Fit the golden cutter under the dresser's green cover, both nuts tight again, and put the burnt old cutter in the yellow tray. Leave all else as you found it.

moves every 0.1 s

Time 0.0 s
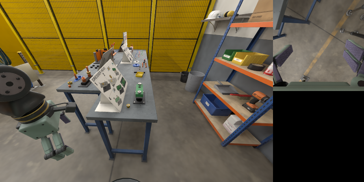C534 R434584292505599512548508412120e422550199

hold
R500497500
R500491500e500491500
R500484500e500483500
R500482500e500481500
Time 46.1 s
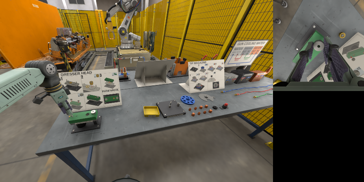C534 R401598335500600500427500568025e411547246

R504500490500551500500
R504500489499551500500e494514493
R503499490499550500500e494516493
R503500490499550500500
R504500489500551500500
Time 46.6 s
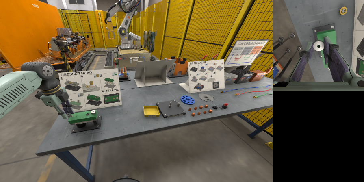C534 R403598330500600500508500600025e408554242

R504500489500551500500
R504500489500551500500e499504490
R503500489499550500500e501498490
R503500489499550500500e500501491
R504500489500550499500e500501491
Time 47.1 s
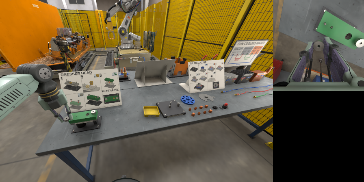C534 R405598324500600500583500556025e407557237

R504500490500551499500e501499489
R503500490500550500500e500502491
R504500490500550500500e502497490
R503502491500550500500e502498490
R503502491500551500500e501501492
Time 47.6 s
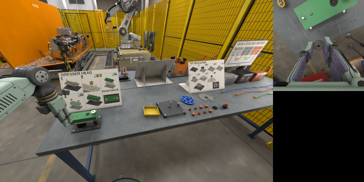C534 R407598320500600500598500478025e408557231

R502503493500550500500e501500493
R502507493499549500500e500503493
R503521492499541500500
R503538491500534500500
R502550494500526500500
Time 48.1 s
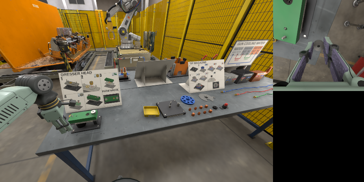C534 R408604316500600499551500414025e407563227

R501553498500521500500
R500543500500515500500
R500532500500511500500
R500520500
R500513500
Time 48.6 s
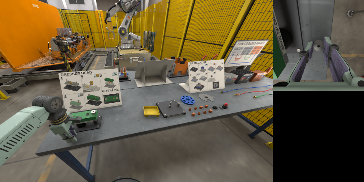C534 R408627315500600499523500403025e405574225

R501507500
hold
hold
hold
R499501500500501500517
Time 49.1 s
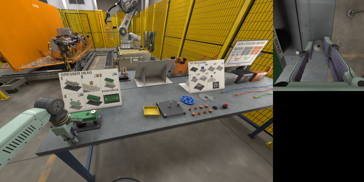C534 R409628315500600500523500403025e405575225

hold
R500500500
hold
hold
hold
R500495500500502500500
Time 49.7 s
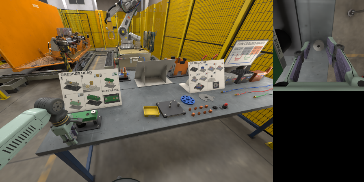C534 R408629315500600500522500402042e405575225

R500485500500506500500
R500472500500512500500
R500460500500518500500
R500452501500521500500e505467503
R502450503500523499500e506464506
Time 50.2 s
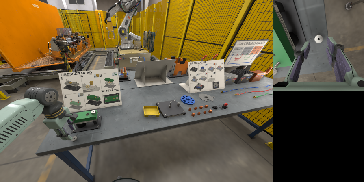C534 R408614315500600500499500400042e406567226

R506455508500529500500e504473512
R512469516500537500500e504477518
R518483525500544500500e502483526
R525492532500549500500e498496535
R527499535500550500500e496507540
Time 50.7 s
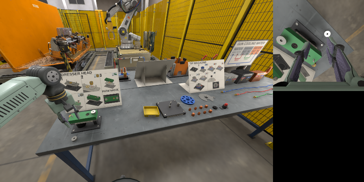C534 R415599325500600500436500423042e407557236

R527502536500551500500
R527502536500550500500
R527501534500548500500
R521504527500538500500
R514509518500525500500
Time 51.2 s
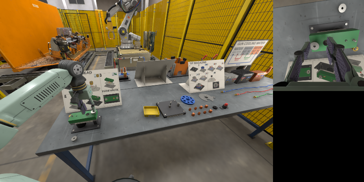C534 R428599342500600500400500495042e407561257

R507514509500513500500
R502516503
R500513501501501500477
R500507500
hold
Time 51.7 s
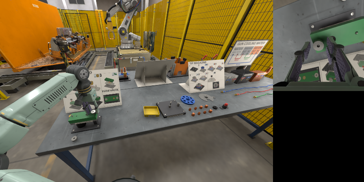C534 R430606344500600500400500507039e407565259

hold
R500500500
hold
hold
hold
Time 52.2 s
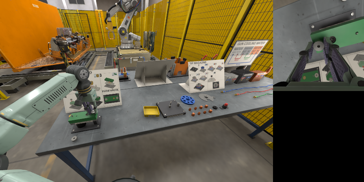C534 R430606344500600500400500507025e407565259

hold
hold
R500500500500475500500
R500500500500450500500
R500500500500437500500
R500500500500438500500
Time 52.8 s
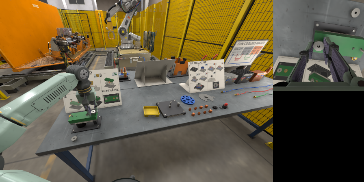C534 R430606344500600500411500453025e407562258

R500500500500438500500
R500500500500437500500e505480495
R500500500500437500500
R500500500500437500500
R500500500500437500500e504488498
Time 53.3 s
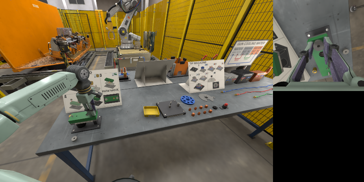C534 R430606344500600500502500400025e410553257

R500500500500438500500e501497499
R500500500500437500500
R501500500500438500500e499502500
R501500500500437500500e499502500
R501500500500437500500e498506500
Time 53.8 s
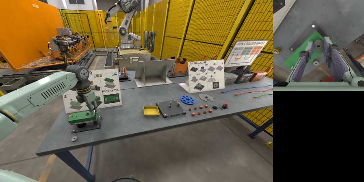C534 R430606344500600500590500457025e410552256

R501500500500437500500
R501500500500437500500e499503500
R501500500500437500500e499501499
R501500501500438500500e499502500
R501500501500437500500e500499500
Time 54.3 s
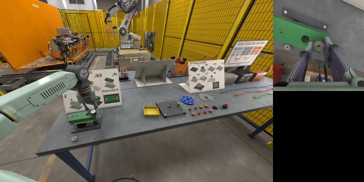C534 R430606344500600500578500562025e410552256

R500500501500438500500e501498500
R500500501500438500500e500500500
R500500501500437500500e501497500
R500500501500437501500e499502501
R500500501500437501500
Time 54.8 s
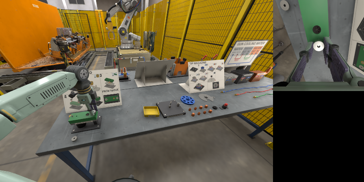C534 R430606344500600500479500598025e410551256

R500500501500438500500e504490499
R500500501500441500500
R500500501500461500500
R500500501500484500500
hold
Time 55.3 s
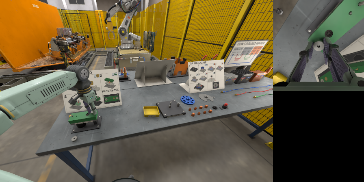C534 R430606344500600500416500555025e412546256

hold
R500500500500500500510
hold
hold
hold
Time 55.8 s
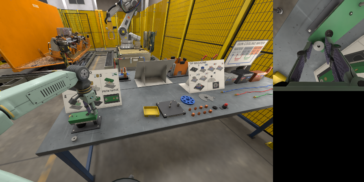C534 R430606344500600500416500554035e412546256

R499500500500505500500
R499500500500525500500
R500500500500548500500
R501500500500560500500
R500500500500563500500e492523504
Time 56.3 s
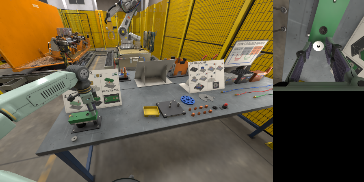C534 R430606344500600500457500590035e410551256

R500500500500564500500
R500501500500563500500
R500500500500564500500
R500500500500564500500
R500500500500562500500e499505502
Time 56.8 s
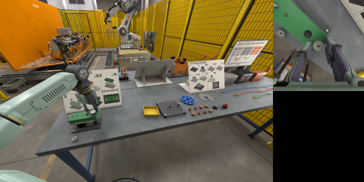C534 R430605344500600500555500584035e407561258

R500500500500563500500e500500500
R500500500500562501500
R500500500500564500500e500500500
R500500500500564500500e500500500
R499500500500563500500
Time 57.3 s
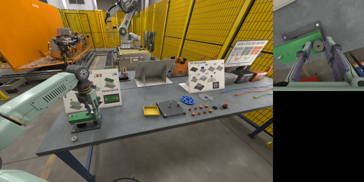C534 R430605344500600500597500476035e407561258

R500500500500563500500e500499499
R500501501500563500500e501496499
R500500500500563500500e501496499
R500500500500563500500e500499499
R500500500500564500500
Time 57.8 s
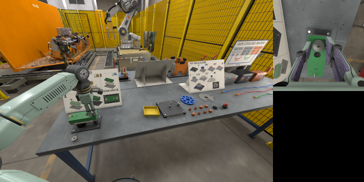C534 R430606344500600500521500402035e407561258

R500500500500563500500e500500500
R500500500500563500500e501497499
R500500500500559500484
R500500500500538500500
R500500500500516500500
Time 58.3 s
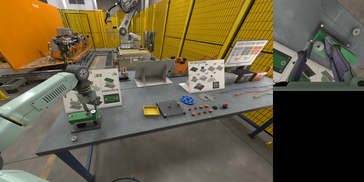C534 R430605344500600500430500428029e407562258

hold
hold
hold
R500500500500496500500
R500500500500475500500
